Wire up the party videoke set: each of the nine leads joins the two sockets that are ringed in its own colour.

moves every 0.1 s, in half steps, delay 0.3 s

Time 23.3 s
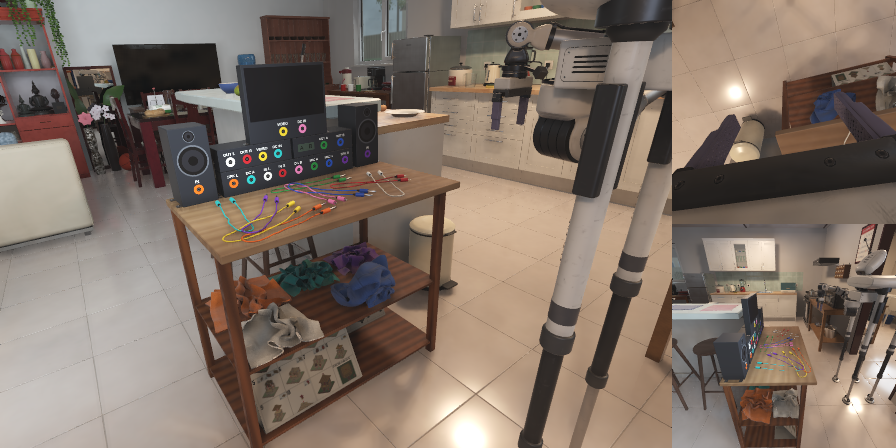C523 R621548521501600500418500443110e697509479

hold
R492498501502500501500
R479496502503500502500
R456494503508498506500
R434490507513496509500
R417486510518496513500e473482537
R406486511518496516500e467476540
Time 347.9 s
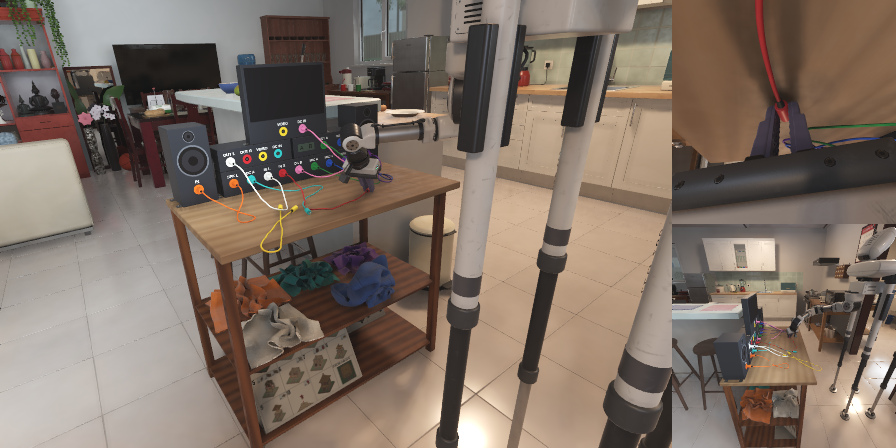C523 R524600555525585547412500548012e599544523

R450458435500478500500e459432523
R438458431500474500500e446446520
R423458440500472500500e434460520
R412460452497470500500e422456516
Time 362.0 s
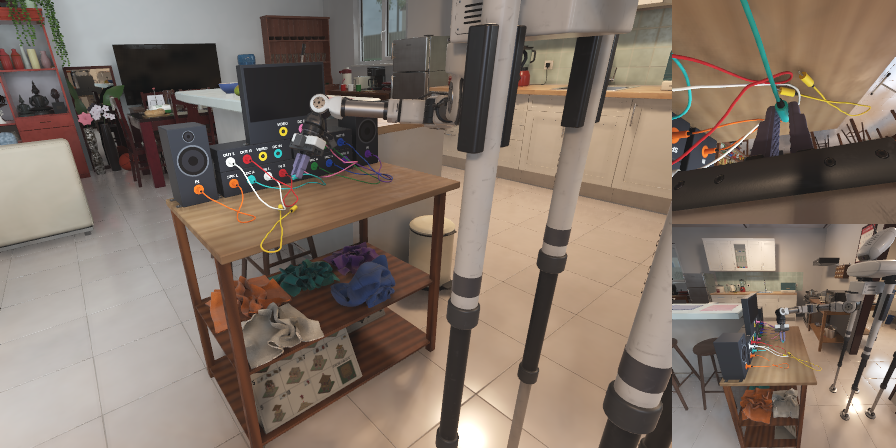C523 R465580533462585464568500427012e574536530

R492488539500540500500e513482502
R492490539500542500500
R492490539502542501500
R490488537500542503500
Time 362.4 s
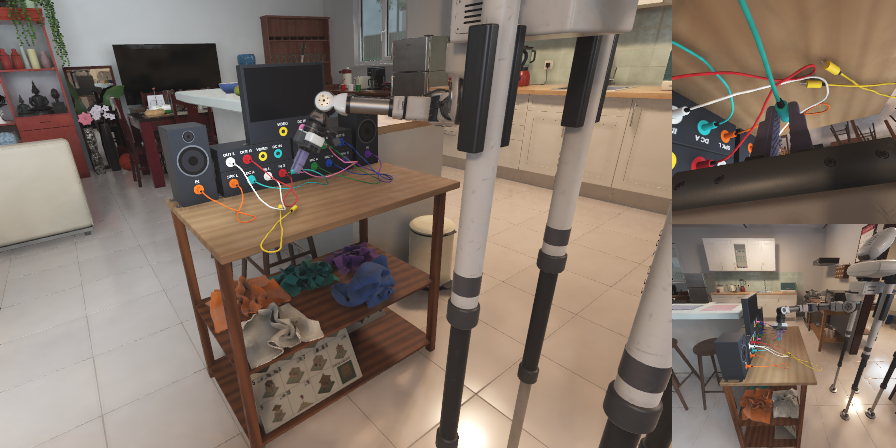C523 R463578541453585477544500410012e578534530

R490490537499542502500
R490490537500542500500e495476504
R490490537500540500500
R490488537500540500500
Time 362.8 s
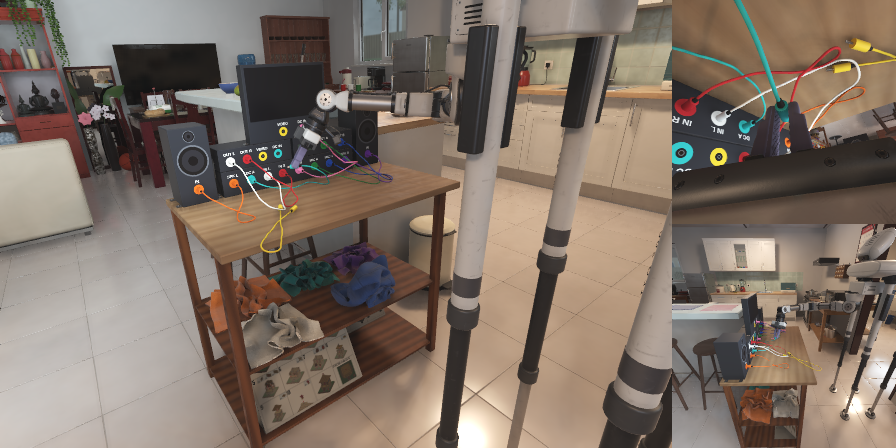C523 R461576549448585492517501401012e579532530

R490488537500542500500
R488488538502542501500
R487490535502542501500
R487494532500542500500e473480503
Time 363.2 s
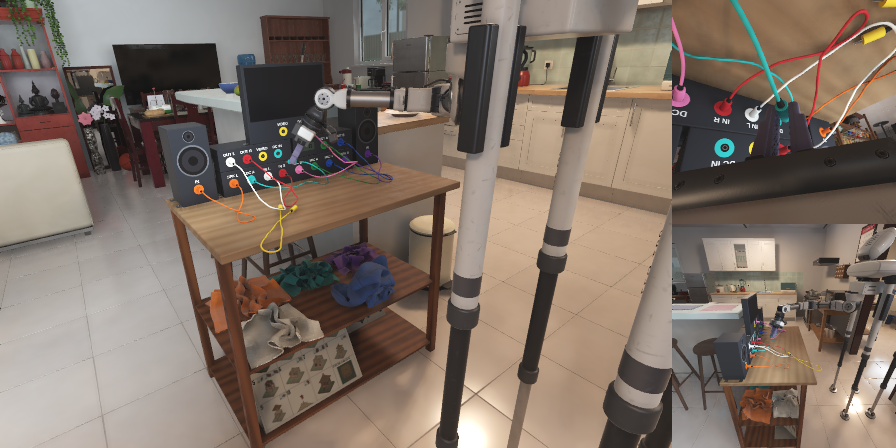C523 R459574556447585506488500401012e578528531

R488498531500542500500e472482502
R486500527500542500500e467486501
R485506524500542500500e463492500
R484508518500540500500e458494500
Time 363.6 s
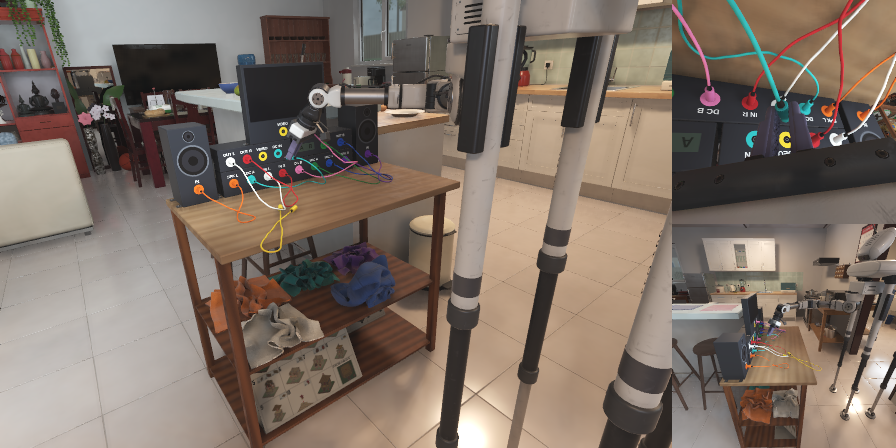C523 R457572564452585522459500409012e574525532

R484508518502538501500e461494499
R487508515502534501500e464494499
R487508511500528500500
R490502510500522500500
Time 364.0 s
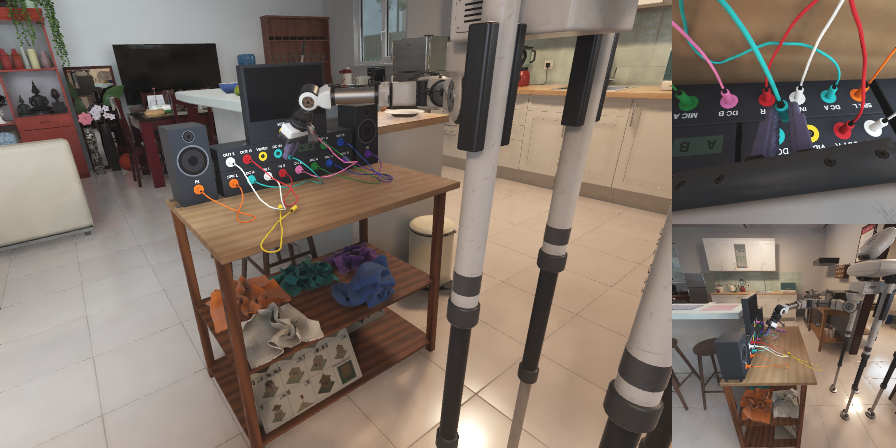C523 R454573569460585535435500424012e566522532

R494500505500514500500
R498502503500508500500
hold
hold
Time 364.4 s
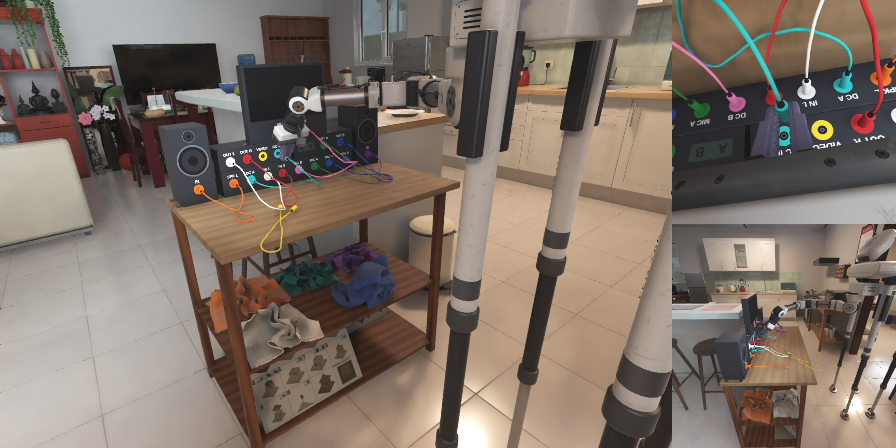C523 R452574571468585543421501439012e560522531

hold
R497498508499500502500
R494498518497500500500
R492496529
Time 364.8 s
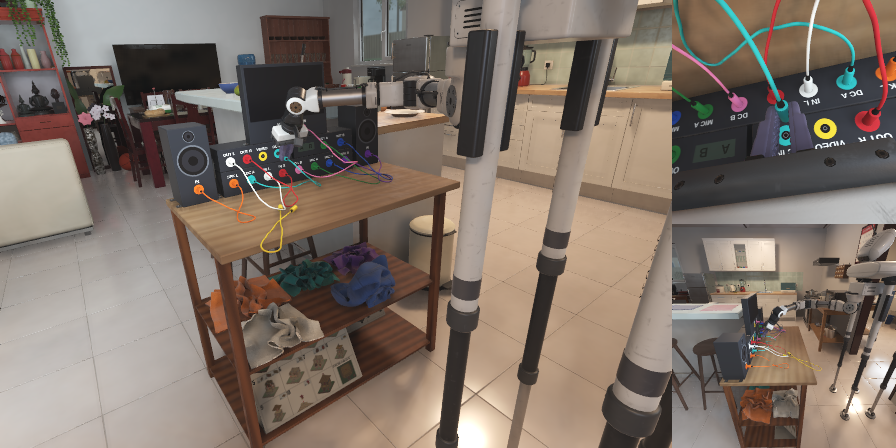C523 R451575572469585544419501442012e558522531

R487496535498500499500
R484496536498500499500
R486498534
R486498527
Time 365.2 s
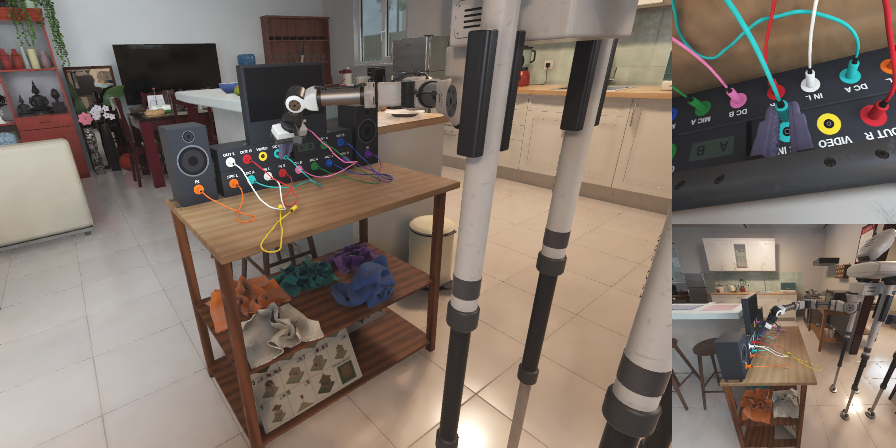C523 R450574576469585542419500442012e557522531

R487498522
R486498520503500502500
R487498518e488496496
R487498518505500503500
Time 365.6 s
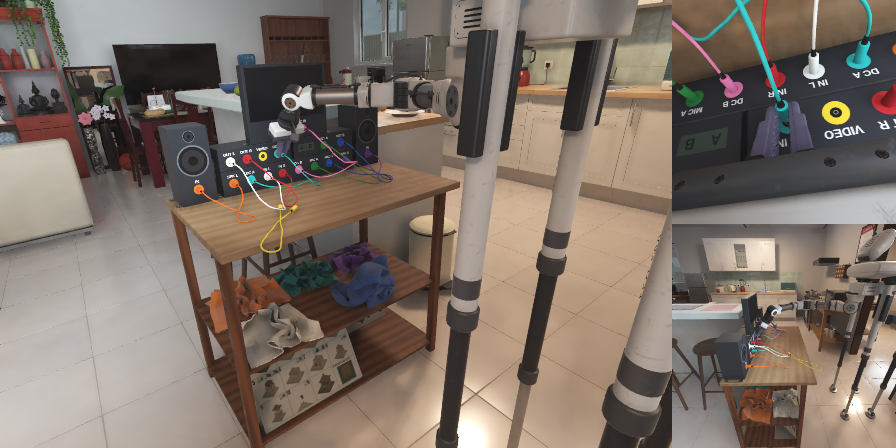C523 R447574582470586542419500442012e551523530

R488498516
hold
hold
hold
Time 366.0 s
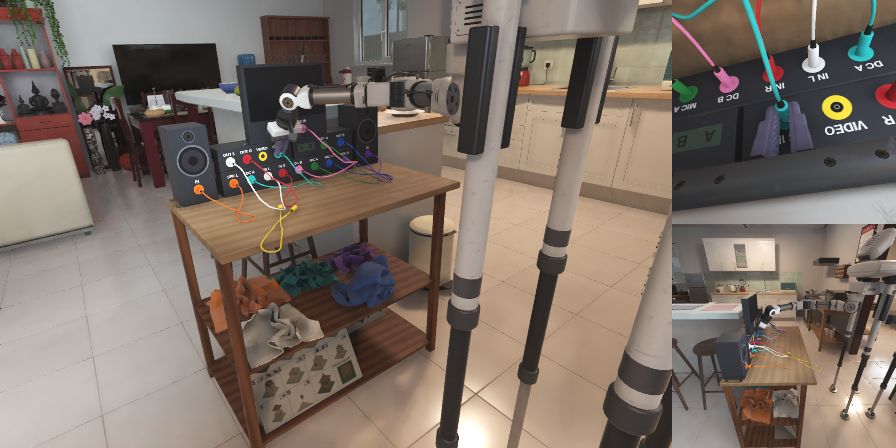C523 R445574584470586542418500442012e548522529

hold
hold
hold
R495498507503500502500
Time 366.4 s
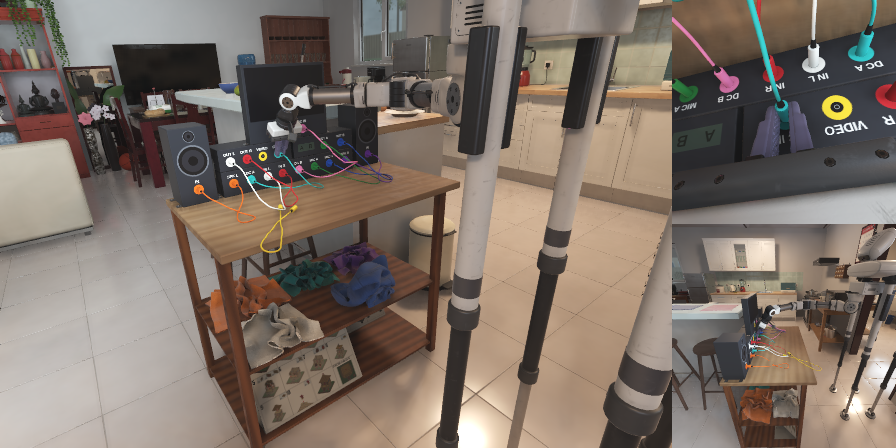C523 R445574584470586542418500442012e548522529

R499500502502500501500
R501500498500500500500
R501500498500500500514
hold
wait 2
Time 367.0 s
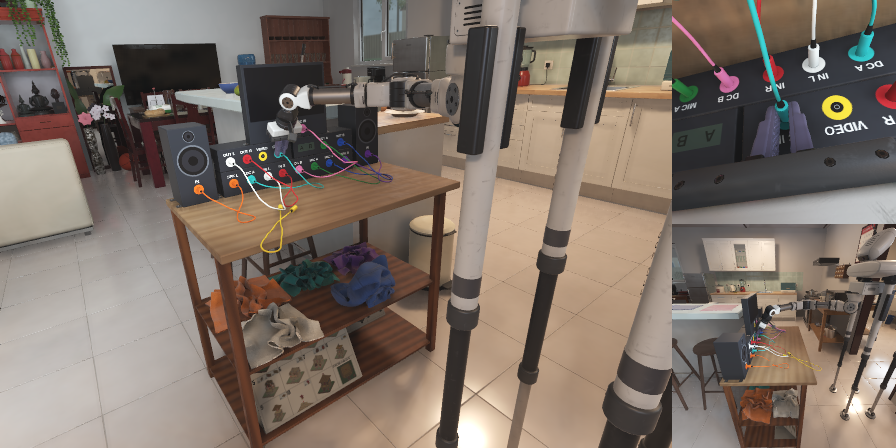C523 R445574584470586542418500442012e548522530

hold
hold
R500498500
R501494498
R503490495
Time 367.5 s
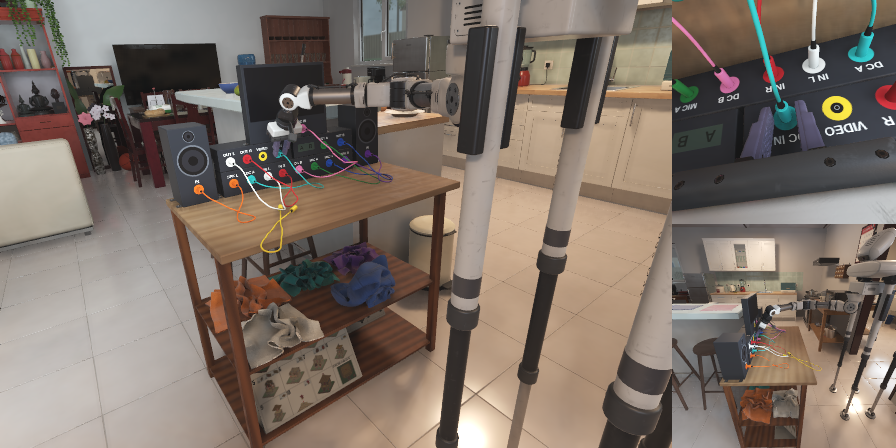C523 R446574584470586542418500442026e549522530

R509484487500504500500
R515478476500506500500
R521474461500512500500
R524474449500516500500
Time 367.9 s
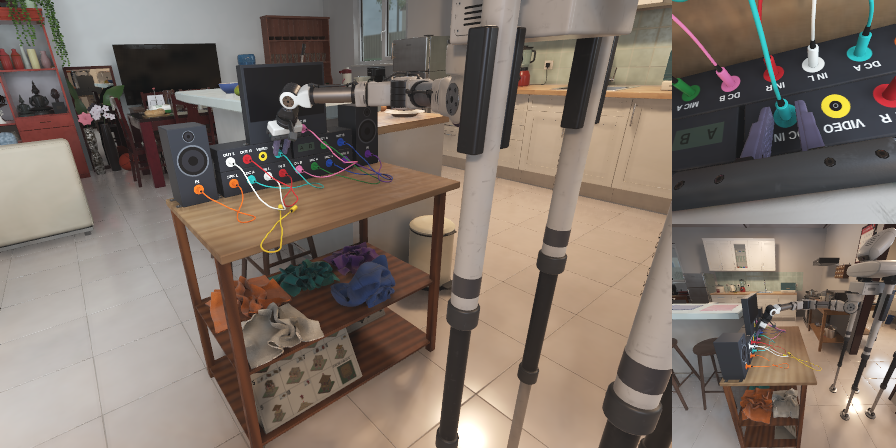C523 R446572583470586542418500442026e549522530

R526480433500522500500e522474503
R527490421498526499500e513474502
R523506406498530499500e503484500
R520518399499532502500e496498499
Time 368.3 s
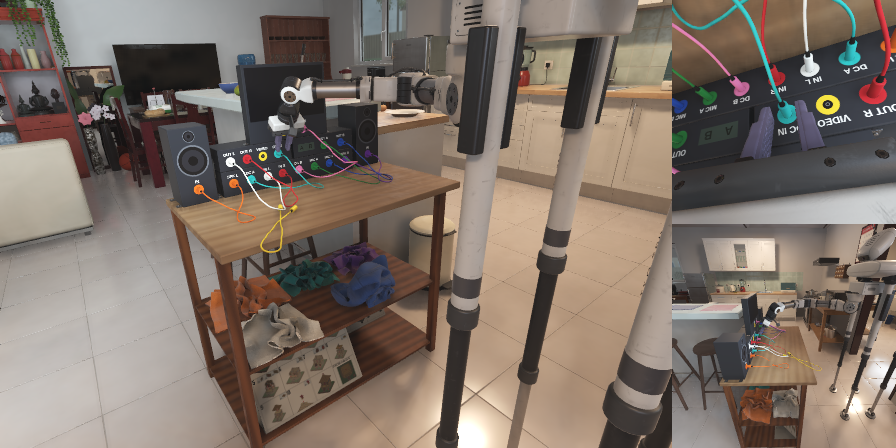C523 R450567575474585545413500450026e554520531

R517530394500534500500e482508497
R512532393500534500500e469514495
R511538392498532499500e459520493
R511540392498532499500e453520491
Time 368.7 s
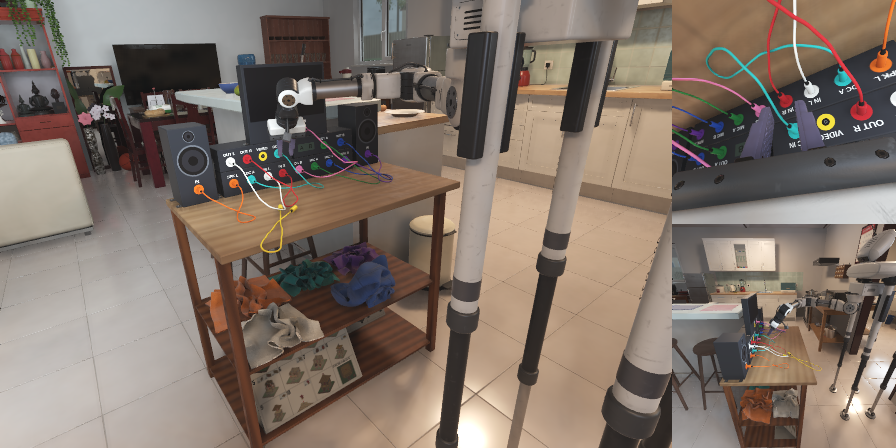C523 R455569556483585550405499469026e555516531

R511538392498534499500e446524486
R511536395500534500500e441526483
R513538403500534500500e444508482
R510542417500532500500e441482480
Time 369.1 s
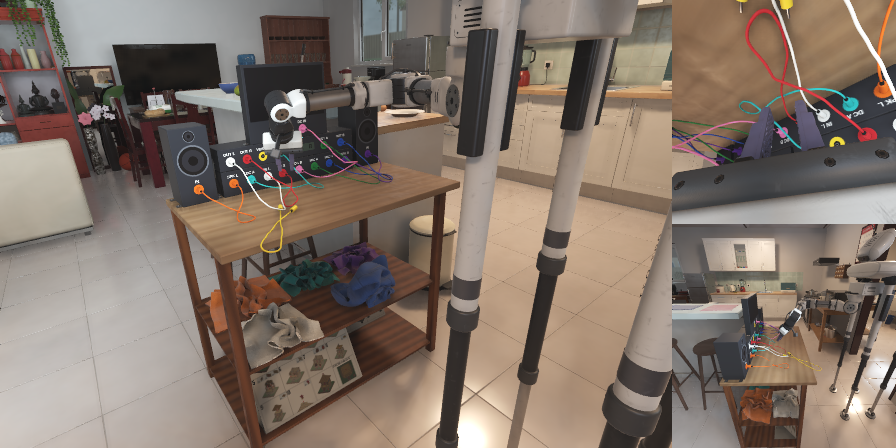C523 R457575537494585552401500488026e548519530

R509542435500530500500e447478482
R509540453500528500500
R507538473500524500500
R505534486498520499500e475490490
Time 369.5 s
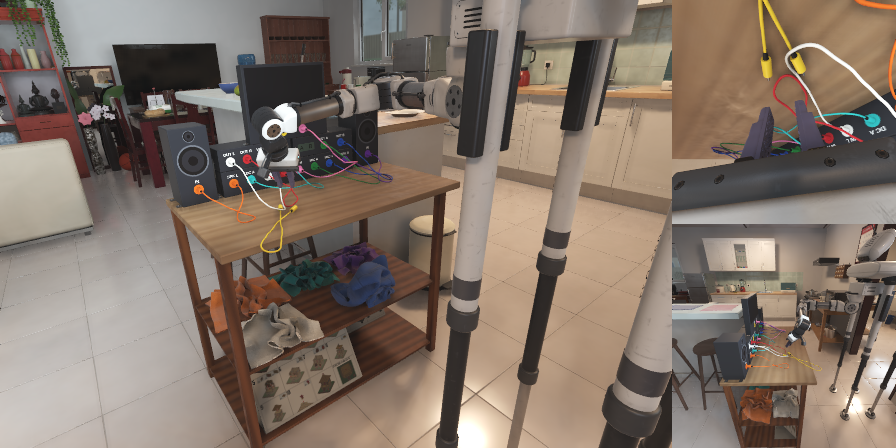C523 R460584516507585552401500514026e537521526

R503526500500514500500e483480493
R502514504500508500500e492488497
hold
R500502503
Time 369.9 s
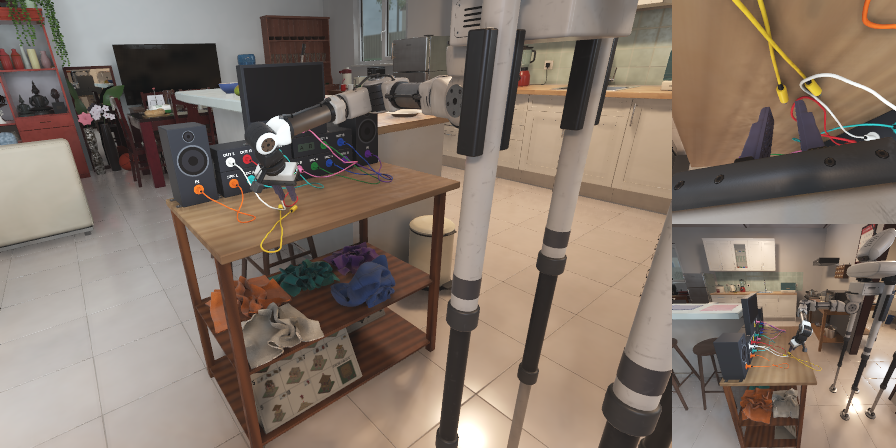C523 R461591511516585550405500530026e530521523

hold
hold
R502508504
R503516510
R506526516e509504504
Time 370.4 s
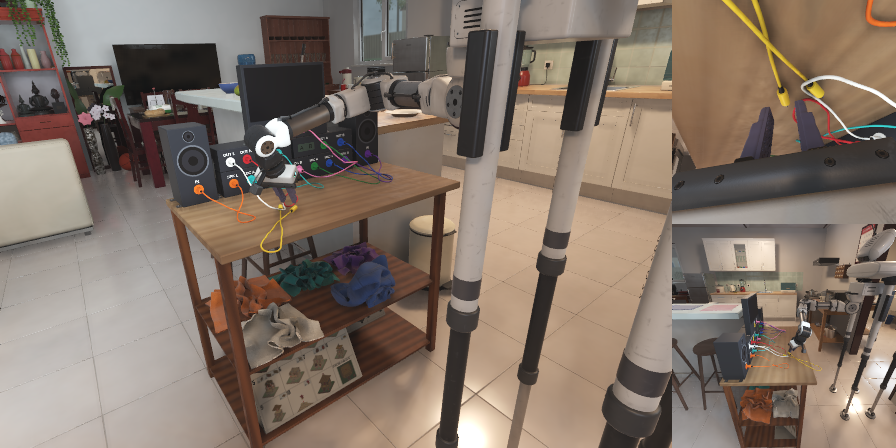C523 R462592511517585550405500532026e529520523

R507532522502502501500
R508532523
R507532517
R503518512
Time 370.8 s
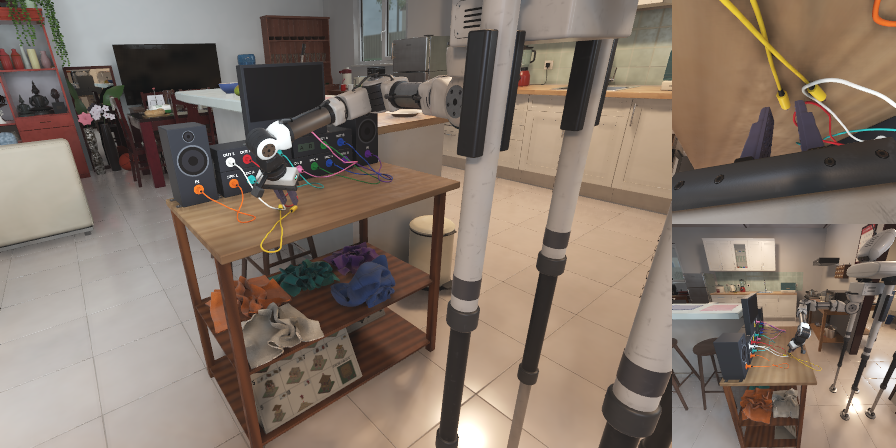C523 R462595513517585550405501532026e530521523

R503512507
hold
hold
R500502500500500500474
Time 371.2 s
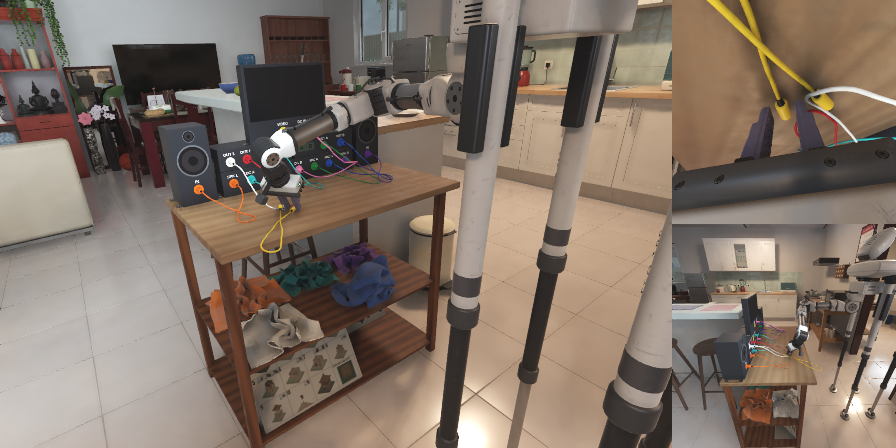C523 R463601517517585550405500533026e531523524

hold
hold
hold
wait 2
R499500502
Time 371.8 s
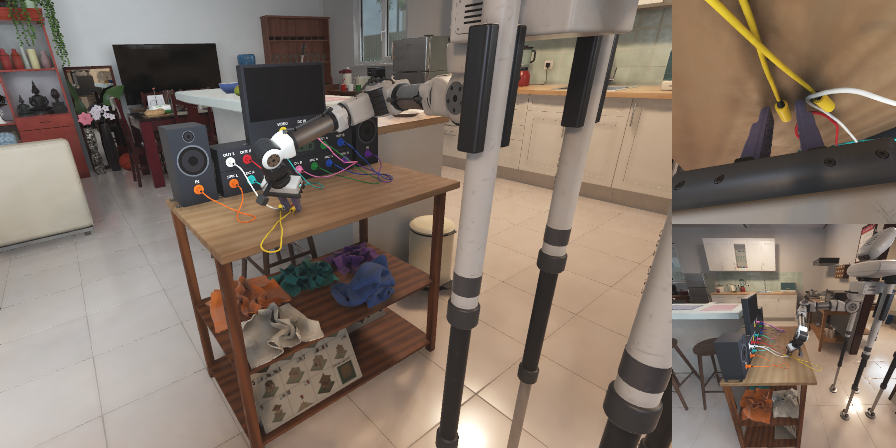C523 R464601517517585550405500533026e532524524

R500496500
R498490499500498500500
R496478499500494500500
R491466506500490500500e505472503
R487450515500484500500
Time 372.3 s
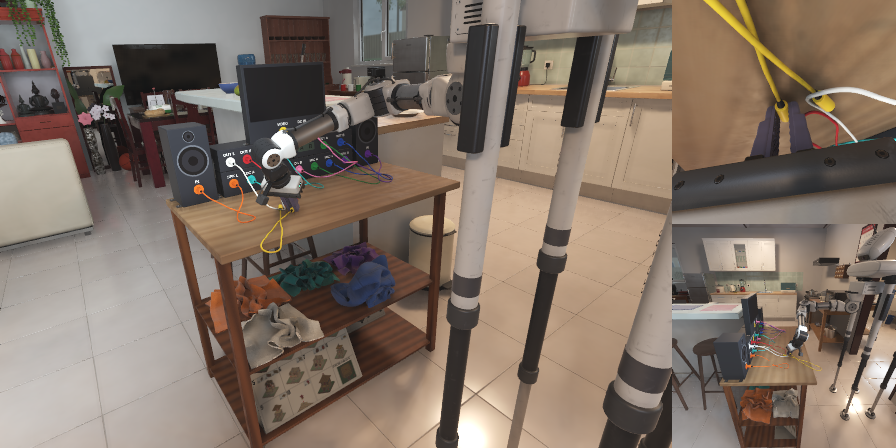C523 R464601517517585550405500532012e532524524

R481440526500478500500
R477436543500470500500
R472438556500464500500e532454510
R467444570500460500500e535456510
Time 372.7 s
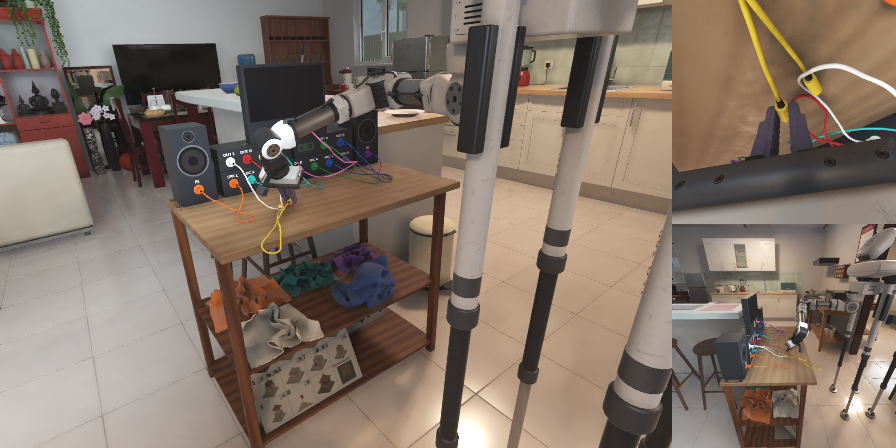C523 R462593519513585552403500524012e533519524

R463450579500458500500e533464509
R460458587500458500500e533478509
R459464589502458501500e527484507
R458472586502458501500e527494507
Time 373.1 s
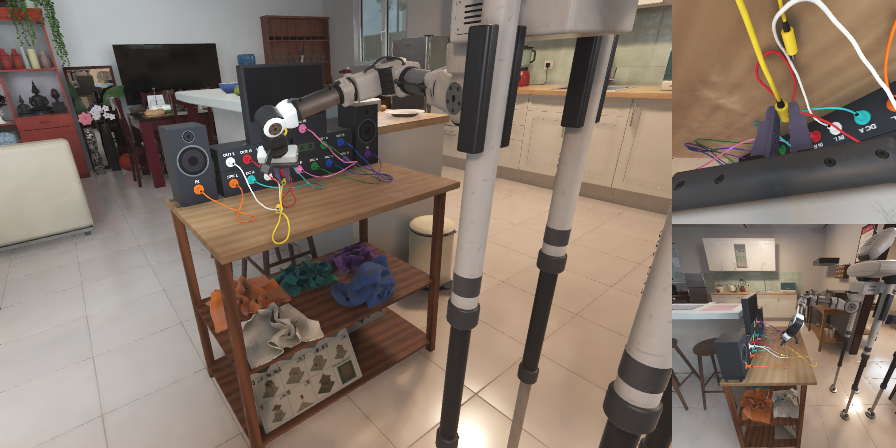C523 R456582531500585553400500499012e538510526

R461476583502458501500e518498506
R464484575500460500500e514506505
R468492566502464501500e509510504
R473502552502468501500e505514503
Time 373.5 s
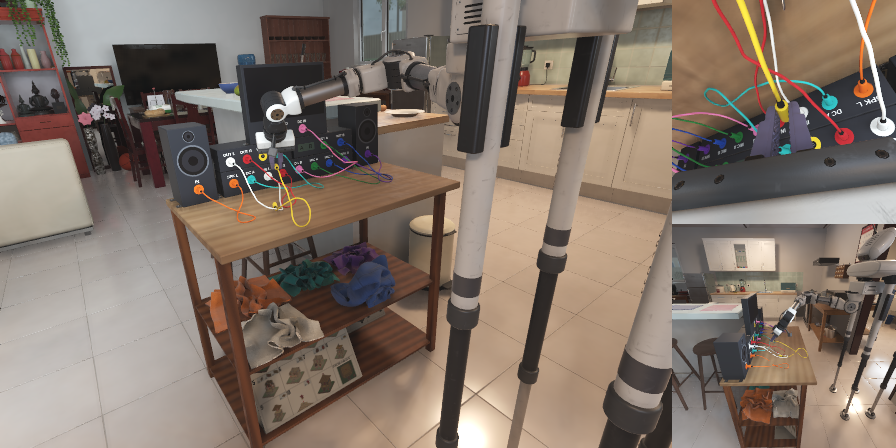C523 R447575548484585550404500470012e544507528

R480506538502474501500
R485508524500482500500
R491506513500490500500
R495504507
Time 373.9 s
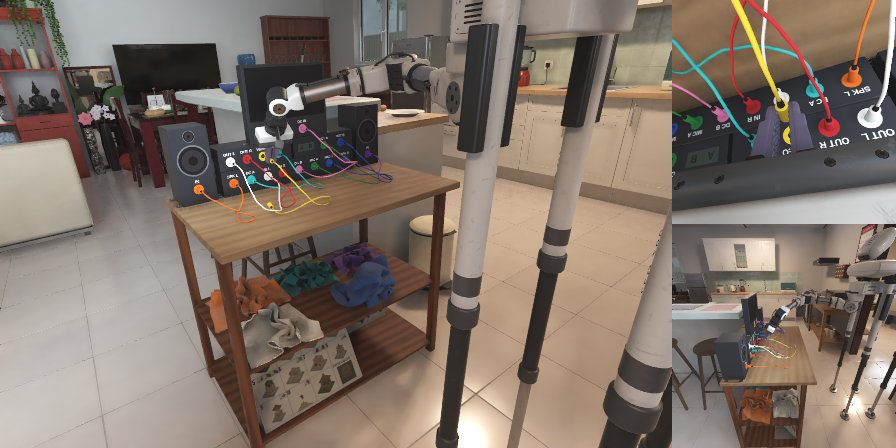C523 R441574560472585545414500448012e546509529

R499500502500498500500
hold
hold
hold
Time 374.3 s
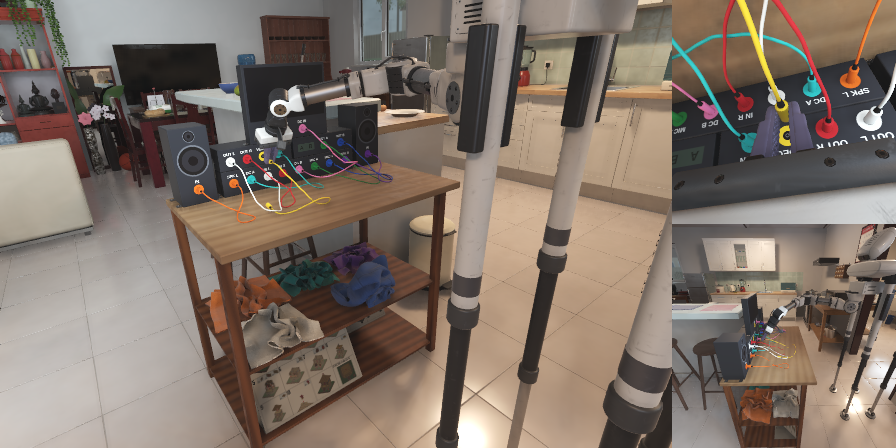C523 R439575563469585543418500443012e546511529

hold
R497500508
R494498518
R489496529
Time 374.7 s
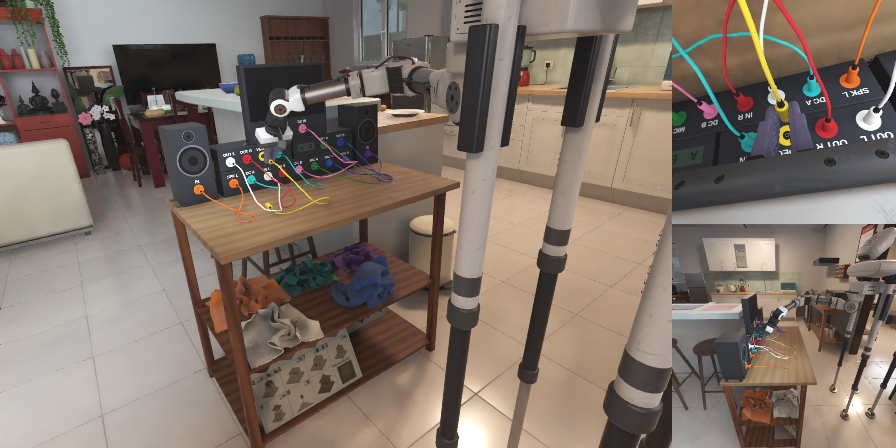C523 R439575563469585543418500443012e546511529

R486494537
R484496536501500498500
R485498531e476502493
R484498526e479502492
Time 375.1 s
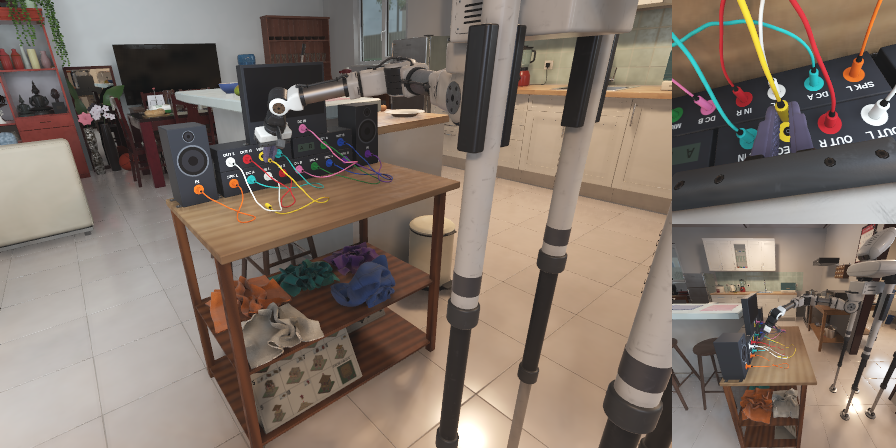C523 R438574567469585543418500443012e545511528

R487498525502500501500e482504494
R485498521503500502500e485504494
R485498521505500503500
R486498520
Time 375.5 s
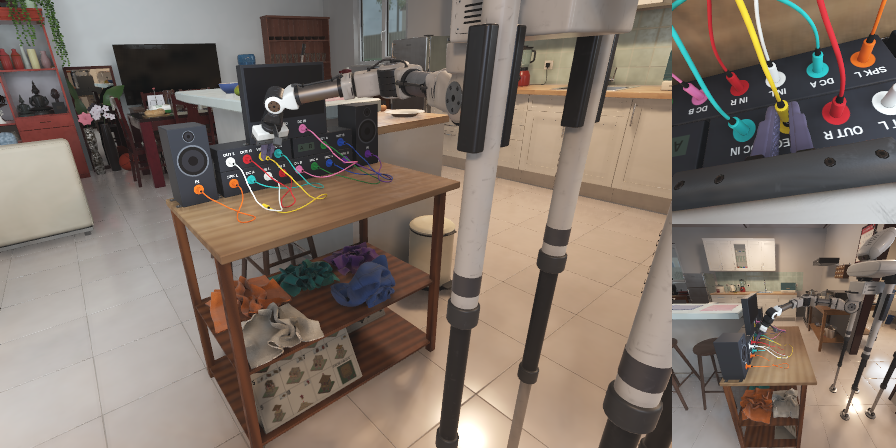C523 R435574573470585543418500442012e540512527

R487498518
R491498516505500503500
R491500516
hold
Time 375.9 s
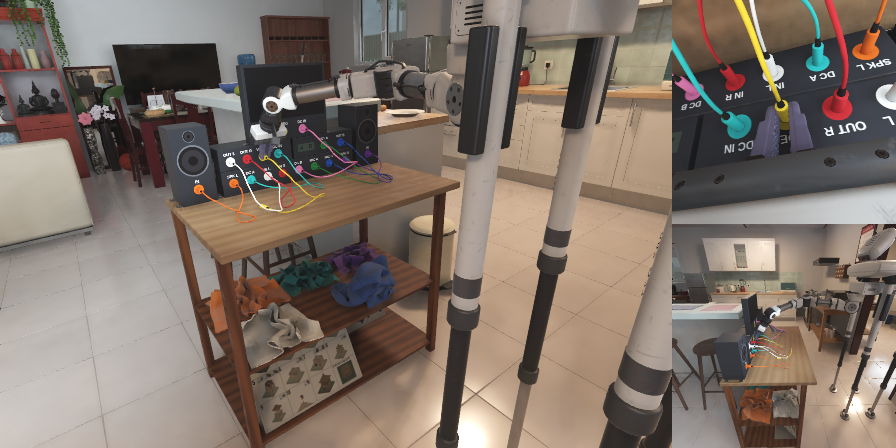C523 R433574575470585544418501443012e537513526

R491500516504500505500
hold
hold
R495500507502500501500
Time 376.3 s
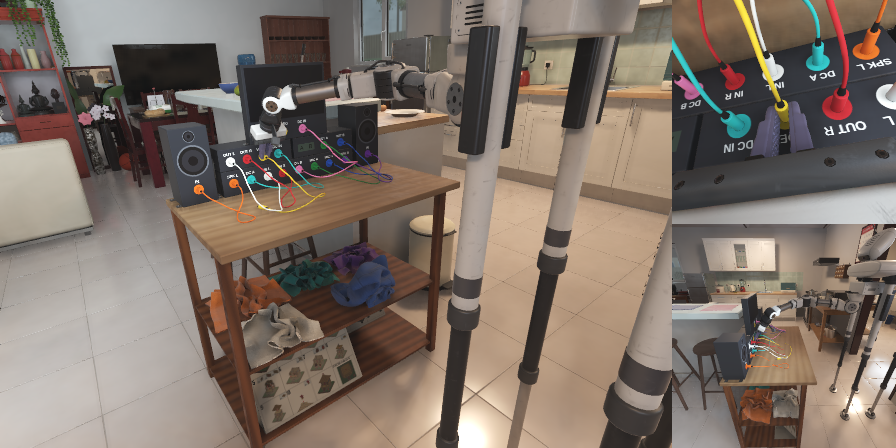C523 R433574575470585544418501442012e537514526

R500500500500500500500
R501500498
R502500497500500500510
hold
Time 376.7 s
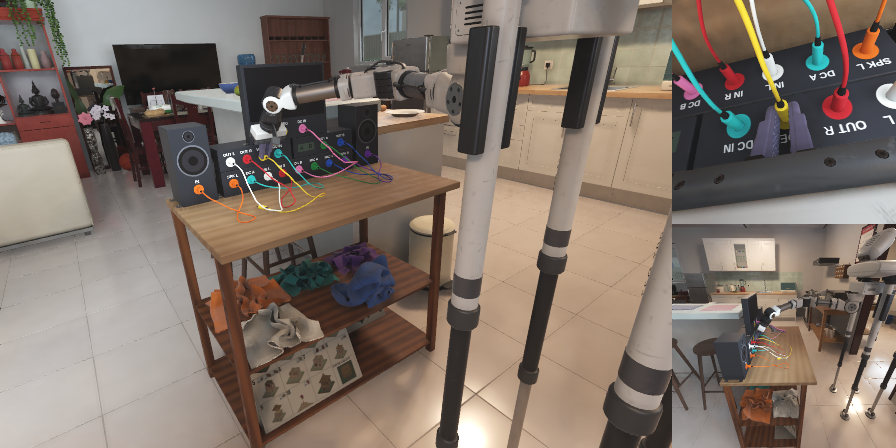C523 R433574575470585543418500442012e537514526

hold
hold
hold
R501496498
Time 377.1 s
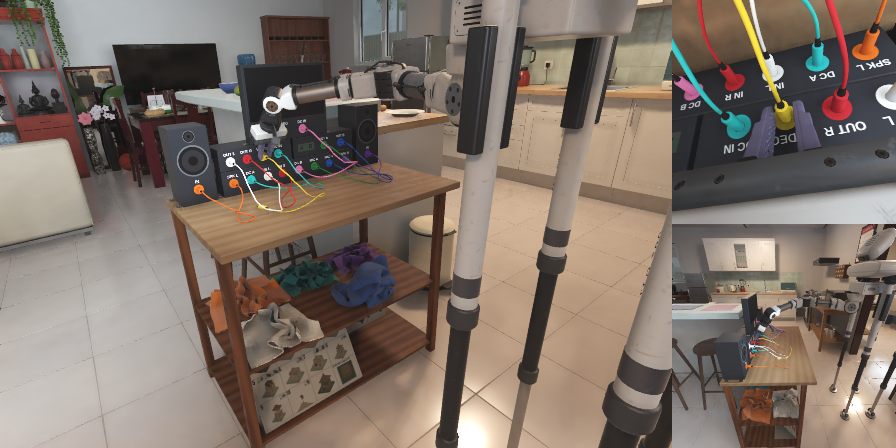C523 R433574575470585543418500442022e538514526

R505490493499500502500
R512480484499498502500
R519474474499494502500
R529472459500488500500e550474513
R538476443498484499492e560468513
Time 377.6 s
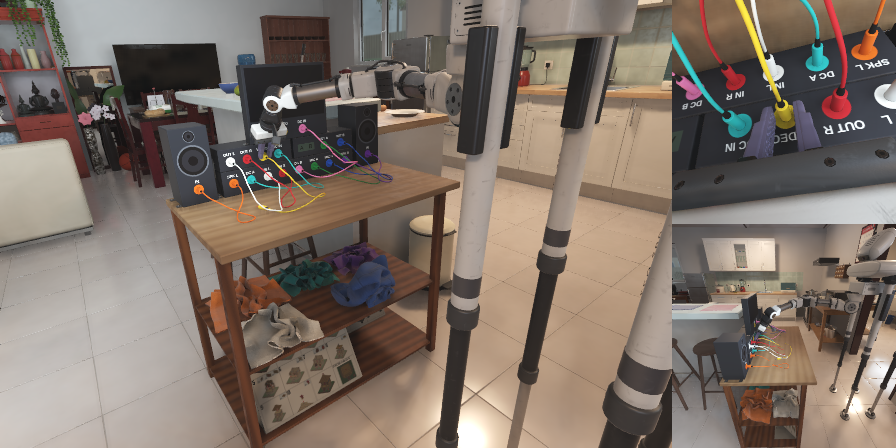C523 R434573575469585543418500442022e539513527

R545486427498480499500e567474513
R550500416498478499500e575484512
R552514410500476500500e576492510
R551526404498474499500e569498507
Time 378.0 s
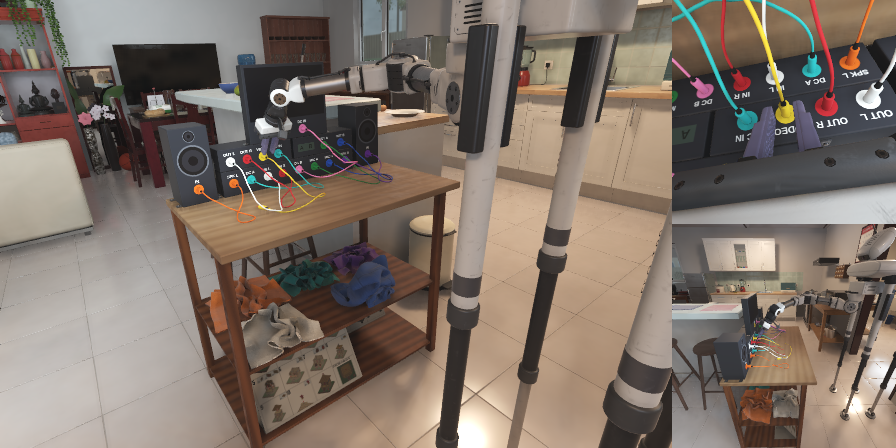C523 R439568567466585541423500436022e548508529

R552536400498472499500e563508505
R552540400498472499500e559506503
R552542400498472499500e553508501
R552542400498472499500e549514500
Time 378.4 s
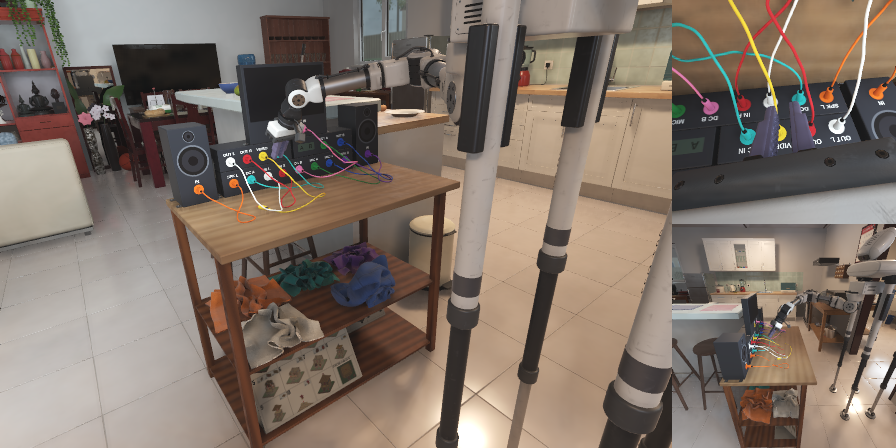C523 R449569549460585535434500425014e562506531

R549544404498474499500e542518500
R543544413500474500500e534520500
R532548427500474500500e524522500
R522548442498476499500
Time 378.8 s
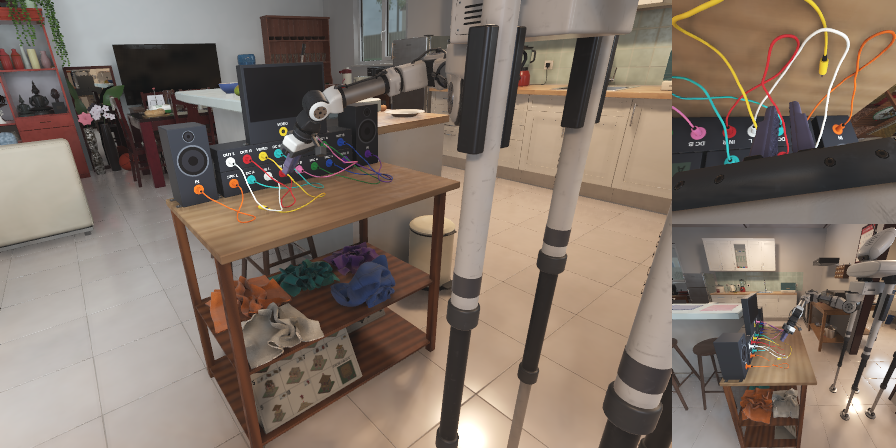C523 R460577529454585526450499414014e573508531

R510544463498480499500
R502538477500484500500
R497528490500488500500
R496520499500492500500
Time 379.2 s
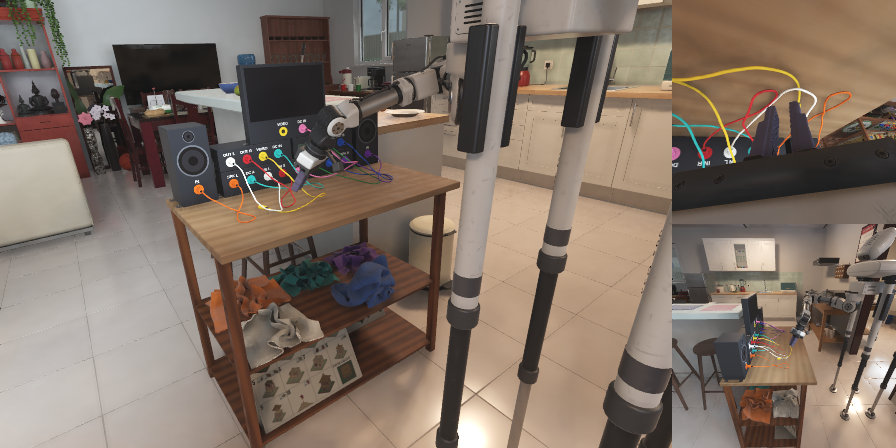C523 R467586514450585518466499406014e579512531

hold
hold
R500500500
hold
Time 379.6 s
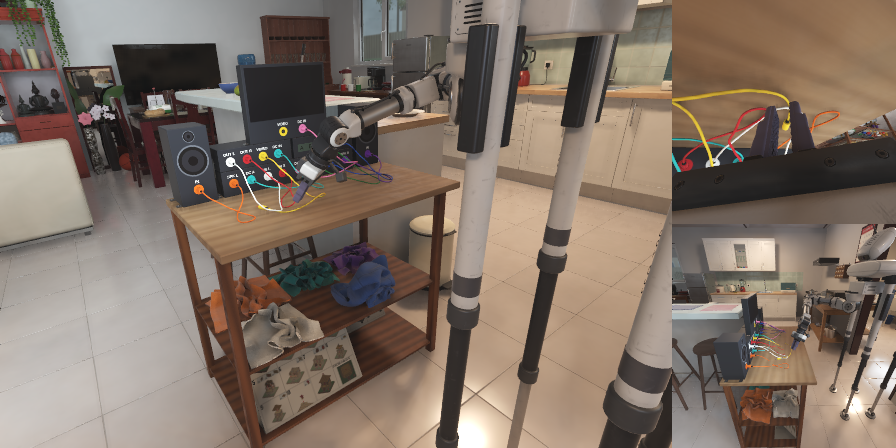C523 R467592511449585513474499403014e579516531

hold
R493506503500494500500
R487510505501486498500
R479520509501474498500
R472526512500466500500e474486501
R470532511500470500500
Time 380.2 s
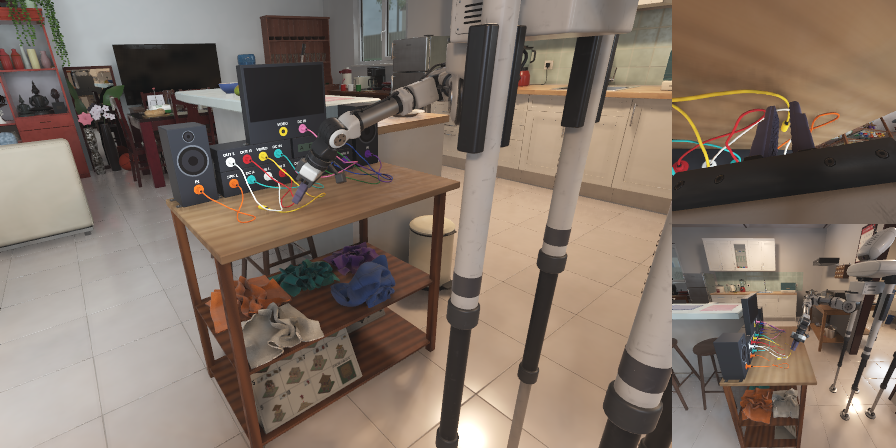C523 R466593511448585512477499403014e578516531

R473530507502478501500
R482526502
R489518502500496500500
R496508499
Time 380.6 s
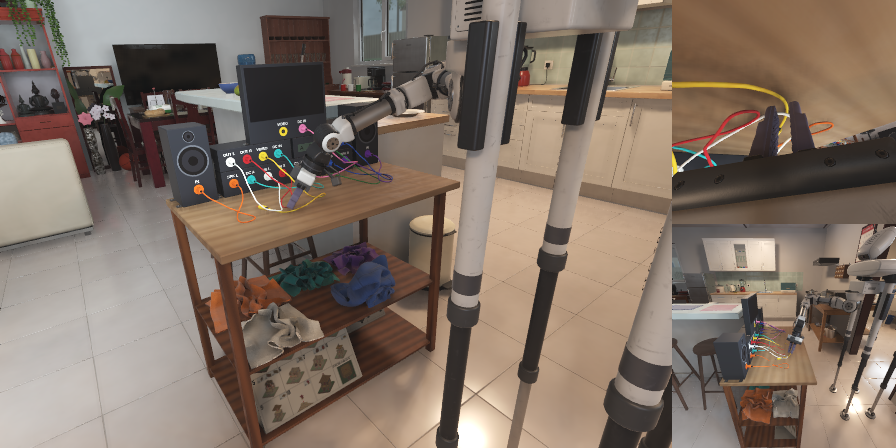C523 R460599513448585501497500400014e574514532

hold
hold
R498504499500500500496
hold
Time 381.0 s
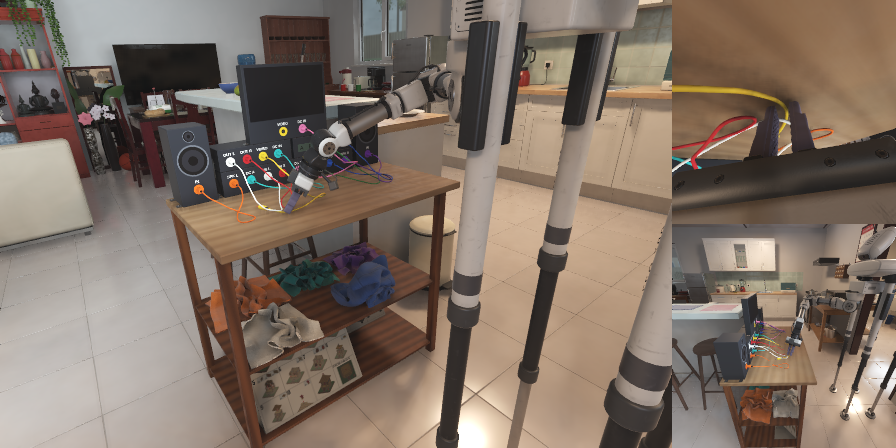C523 R458601513447585500500500400014e571517532

hold
R497504500500500500497
R499504502500502500497
hold
R498504503500500500497
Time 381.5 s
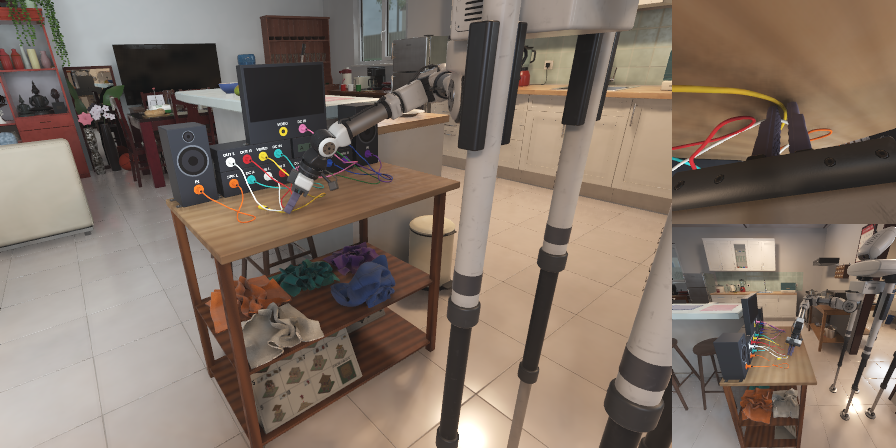C523 R458601513447585499501500400009e571517532

hold
R499502504
R503498502
R512494504
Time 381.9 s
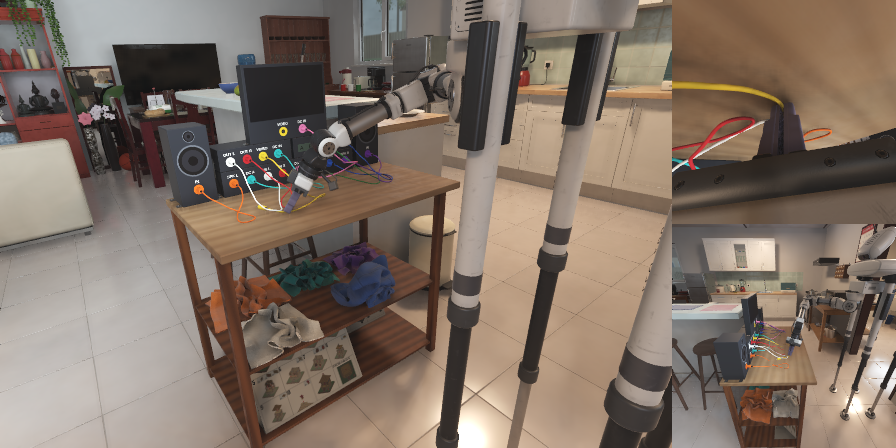C523 R458601513447585499501499400002e571517532

R528486503501502498505
R545482503
R565484502500504493500e551468494
R581488504500504490500e556460491
